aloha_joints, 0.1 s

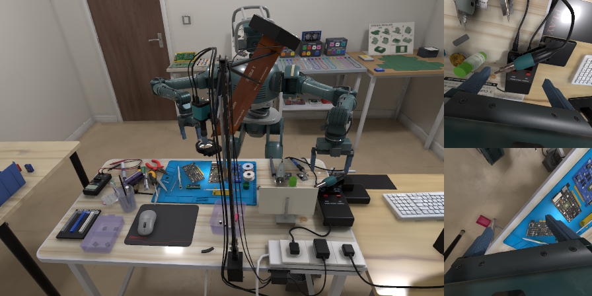R joints 83 71 -80 127 87 -81 80, 387 -246 106, 16 15 -98, 39 90 20, 110. L joints 93 49 -82 63 85 -96 22, 576 399 157, 7 1 -100, -14 99 0, 110. Torso joints 268. Base. Camera 1417 265 771, -79 -27 -54, -28 96 -6
[1.620, 0.851, -1.437, 1.100, 1.492, -1.670, 0.380, 1.00, 1.443, 1.233, -1.403, 2.219, 1.515, -1.421, 1.399, 1.00, 0.268, 0.000, 0.000, 0.000]

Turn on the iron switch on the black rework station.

[1.619, 0.851, -1.437, 1.098, 1.492, -1.670, 0.377, 1.00, 1.444, 1.231, -1.403, 2.220, 1.514, -1.422, 1.401, 1.00, 0.268, 0.013, -0.018, 0.015]
